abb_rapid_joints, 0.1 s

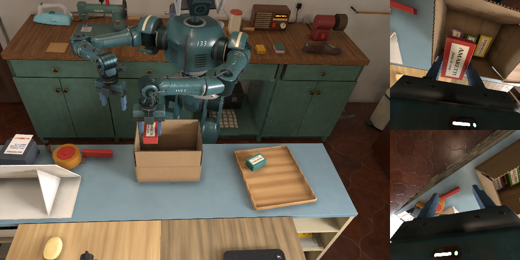R joints 91 48 -76 104 94 -104 56, 450 -216 241, 0 0 -100, 1 100 0, 80. L joints 96 1 -81 53 89 -101 73, 552 -11 244, 1 1 -100, -34 94 0, 53. Torso joints 450. Base. Camera 1307 334 1056, -70 -16 -69, -28 96 6
T_ROB_R: MoveAbsJ [91.1,48.0,-76.1,103.5,94.3,-104.1,56.5], vmax, fine, tool0;
T_ROB_R: g_MoveTo 79.9;
T_ROB_L: MoveAbsJ [95.5,0.5,-81.1,53.4,88.6,-100.6,72.8], vmax, fine, tool0;
T_ROB_L: g_MoveTo 53.3;
Set_torso [450.2];
Set_base [0.0,0.0,0.0];

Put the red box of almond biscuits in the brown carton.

T_ROB_L: MoveAbsJ [95.0,0.5,-81.3,53.4,88.3,-100.1,72.8], vmax, fine, tool0;
T_ROB_L: g_MoveTo 40.0;
